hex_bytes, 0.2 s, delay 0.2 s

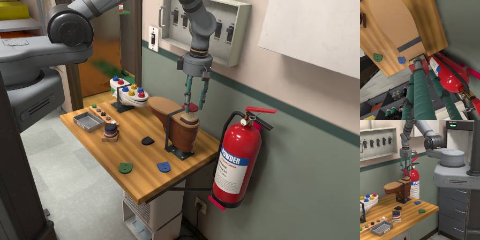R 89 477 856, 0 100 1, 52 -1 85, 53. Base. Camera 729, 5 54 84, 100 -9 0

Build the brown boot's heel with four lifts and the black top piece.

7F080A84780080078DA88800800800
